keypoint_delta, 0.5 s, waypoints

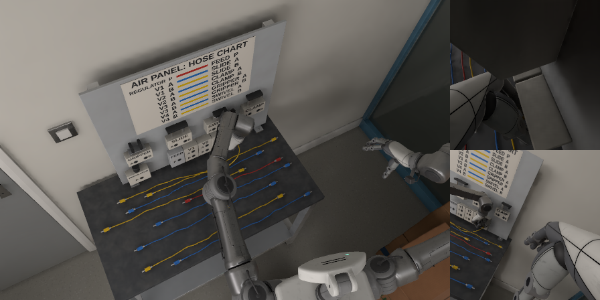R 579 1202 654, -27 96 12, -42 -23 88, 104, tips 9 -10 133, 25 112 135, 6 113 135, -11 113 131. L 79 1540 943, 26 84 47, 72 -50 48, 2, tips 17 -34 123, 20 -54 124, 7 -49 68, -11 -47 60. Base. Camera 1598, 2 87 50, 100 -2 0

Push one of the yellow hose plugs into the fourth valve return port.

R500500500i500500500m500500500r500500500 L498502506496501497503497501t504469484i508529474m500500501r500500501 B500500500
